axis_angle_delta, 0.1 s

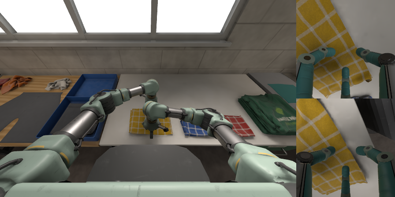R 373 -20 873, -1 1 -100, -49 87 1, 50, tips 0 -33 147, 29 16 146, -29 17 146. L 549 -21 874, 4 1 -100, 100 -2 4, 50, tips 0 33 147, 28 -16 147, -29 -17 147. Base. Head 0 49. Camera 105 -1 1502, 66 0 -75, 0 -100 0

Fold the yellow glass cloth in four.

right position: -0.1 0.1 -0.2; gripper: 5.0; thumb: 0.0 0.0 0.0; index: 0.0 0.0 0.0; middle: 0.0 0.0 0.0
left position: 0.1 -0.1 -0.4; gripper: 5.0; thumb: 0.0 0.0 0.0; index: 0.1 0.0 0.0; middle: 0.0 0.0 0.0
base: 0.0 0.0 0.0
